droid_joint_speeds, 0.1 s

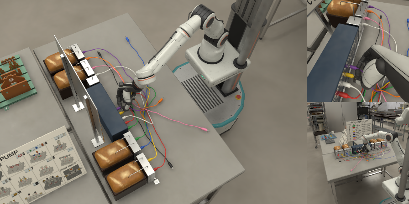R joints -16 29 81 -41 66 115, 771 134 41, 45 37 -81, -4 -90 -43, 0, tips 24 53 154, 26 76 156, 9 61 96, -14 57 86, -30 57 78. Torso joints 351. Base. Camera 1111 931 1583, -29 -42 -86, -86 51 4

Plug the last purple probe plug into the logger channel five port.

[0.02, 0.05, -0.07, 0.00, 0.02, -0.04, 1.00, -0.002, 0.021, -0.010, 0.000, -0.020, -0.010, 0.000, 0.000, -0.010, 0.001, 0.002, -0.011, 0.000, 0.000, 0.000, 0.000, 0.000, 0.000, 0.00]
